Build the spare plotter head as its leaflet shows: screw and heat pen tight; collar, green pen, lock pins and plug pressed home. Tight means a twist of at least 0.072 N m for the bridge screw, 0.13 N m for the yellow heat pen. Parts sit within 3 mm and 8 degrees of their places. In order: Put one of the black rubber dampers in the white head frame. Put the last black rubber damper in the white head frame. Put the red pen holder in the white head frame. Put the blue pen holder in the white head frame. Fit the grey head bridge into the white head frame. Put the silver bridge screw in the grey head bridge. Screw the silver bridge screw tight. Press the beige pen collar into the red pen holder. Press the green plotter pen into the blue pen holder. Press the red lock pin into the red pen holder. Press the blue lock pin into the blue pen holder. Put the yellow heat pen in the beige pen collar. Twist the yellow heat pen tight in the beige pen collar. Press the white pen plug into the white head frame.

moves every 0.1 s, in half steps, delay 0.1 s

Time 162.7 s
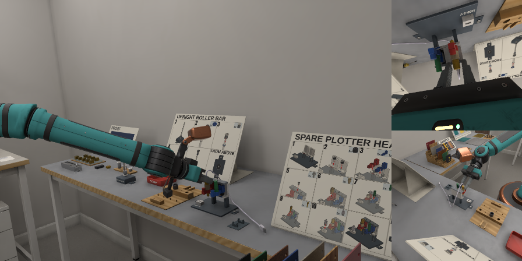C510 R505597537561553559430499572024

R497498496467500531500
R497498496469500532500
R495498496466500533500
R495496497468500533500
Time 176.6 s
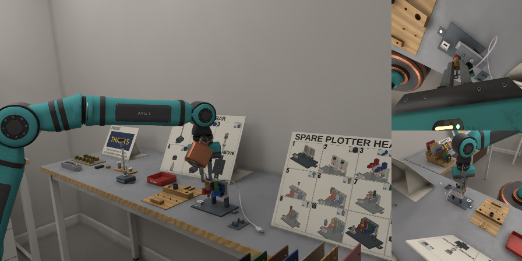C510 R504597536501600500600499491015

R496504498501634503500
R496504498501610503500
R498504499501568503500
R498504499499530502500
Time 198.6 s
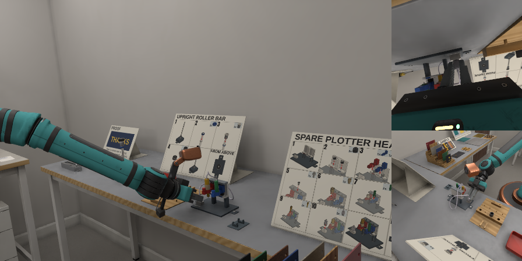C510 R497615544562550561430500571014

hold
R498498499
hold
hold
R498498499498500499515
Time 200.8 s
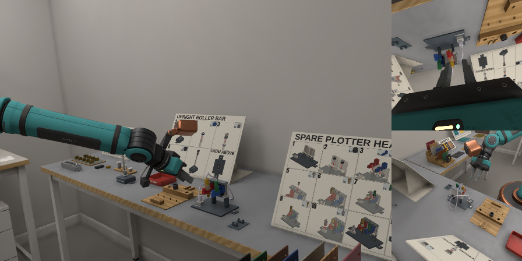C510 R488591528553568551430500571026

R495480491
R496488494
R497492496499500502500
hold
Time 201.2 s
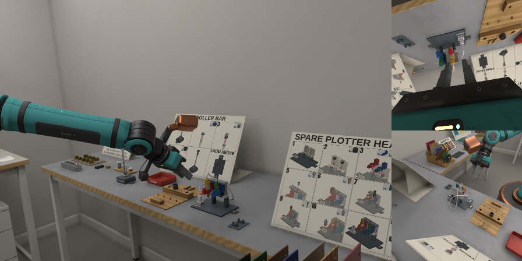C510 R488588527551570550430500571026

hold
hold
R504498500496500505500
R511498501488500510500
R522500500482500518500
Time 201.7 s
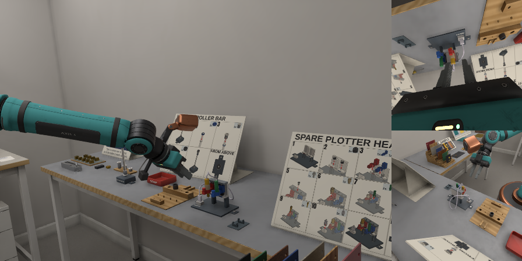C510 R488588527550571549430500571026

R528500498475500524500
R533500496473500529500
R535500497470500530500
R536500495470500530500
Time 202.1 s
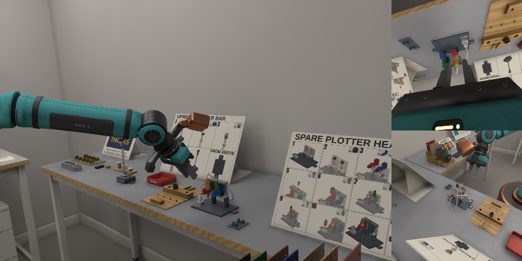C510 R492588526540582540430500571026

R536500495470502530500
R534498494470502530500
R533498496470500530500
R529500496471500528500
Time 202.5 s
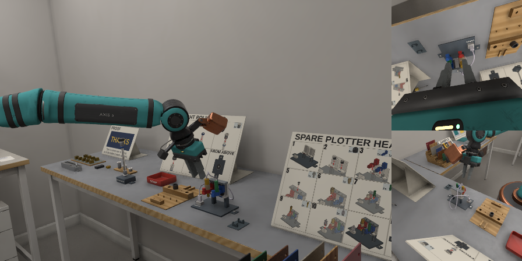C510 R499589525522595522430500572026

R522500495471500528500
R518502495474500525500
R513506495478500523500
R519520498483500516500
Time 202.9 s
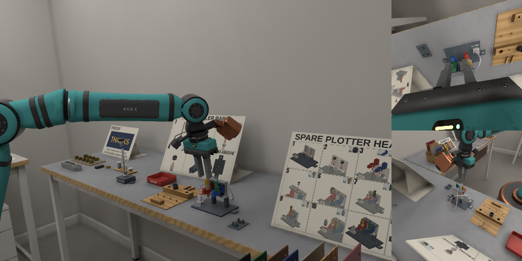C510 R503589525508599508430500572026

R520534501
R519546502496500505500
R508550502
R501546503
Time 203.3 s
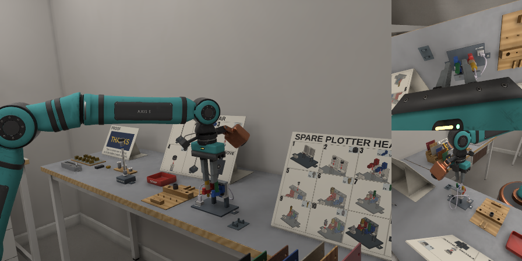C510 R507594524500600500430500572026

R497536501
R497526501
R497518501
hold
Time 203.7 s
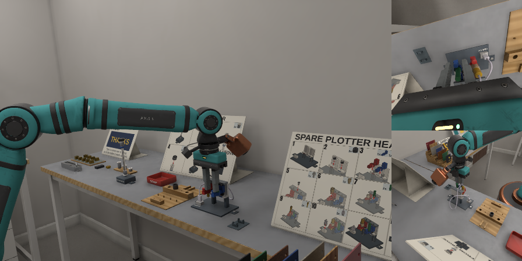C510 R507602525500600500430500572026

hold
hold
R498498499500500500497
hold
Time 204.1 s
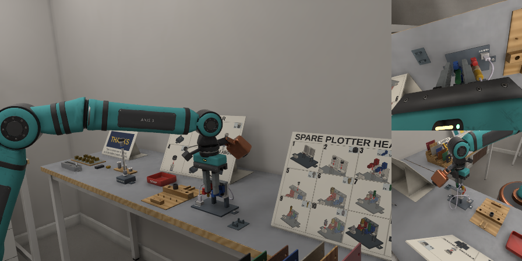C510 R507603525500600500430500572025

R498498499500500500497
hold
R497496501500500500497
hold
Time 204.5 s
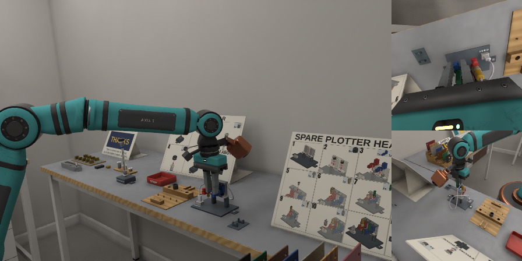C510 R507603525500600500430500572017

R497496501500500500497
hold
R497498501501500498497
hold
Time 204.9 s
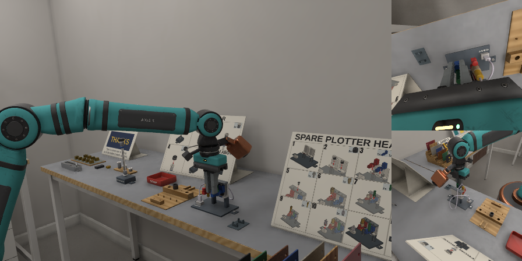C510 R507603525500600500430500572012

R497498501500500500497
hold
hold
hold
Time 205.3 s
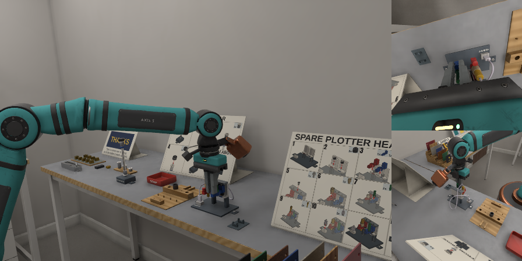C510 R507603525500600500430499572011

R497498501501500498513
hold
hold
R498496499
R498488499
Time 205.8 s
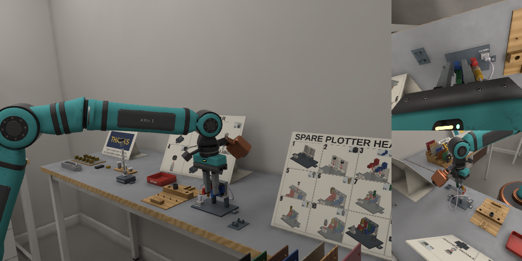C510 R507603525500600501430500572024

R498476499
R496456500
R495438497
R488428492
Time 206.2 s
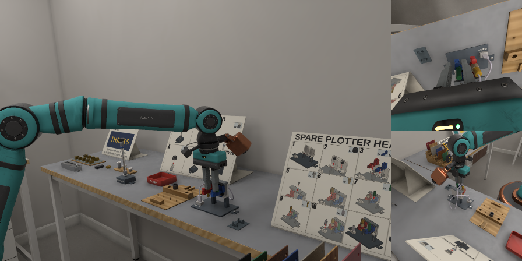C510 R507599525500600501430500572024

R480430481
R472440475
R469450472
R470460474
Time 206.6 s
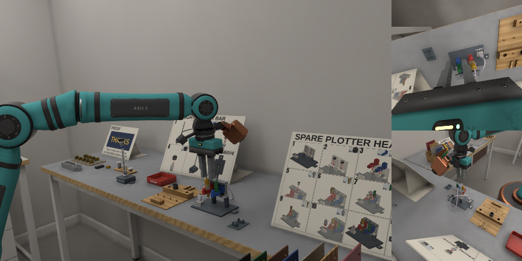C510 R504588521500600501430500572024

R474466476
R479476483
R486482489
R490488493
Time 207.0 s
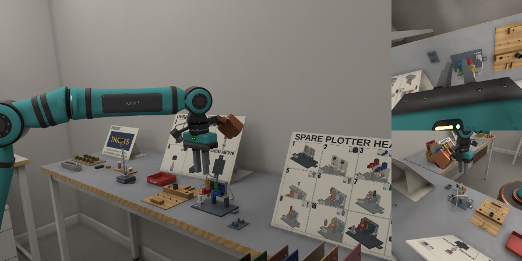C510 R500583518500600501430500572024

R493492497
R495494497
hold
hold
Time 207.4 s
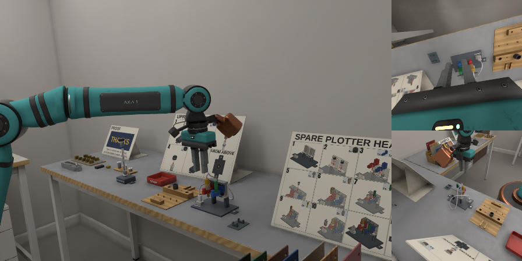C510 R500582517500600501430500572024

hold
hold
hold
hold
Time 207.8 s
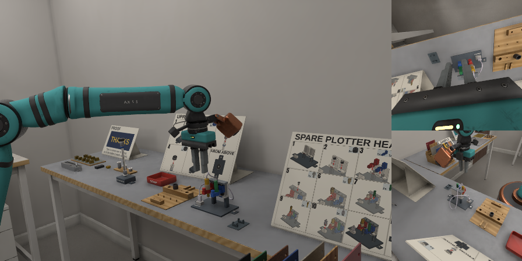C510 R500582517500600501430500572024

hold
hold
hold
hold
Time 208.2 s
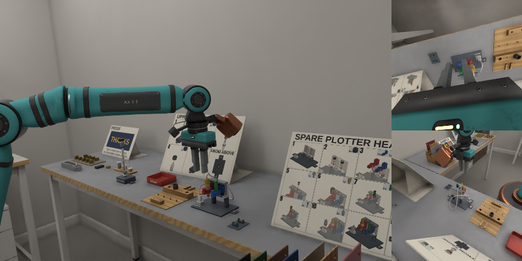C510 R500582517500600501430500572024

done
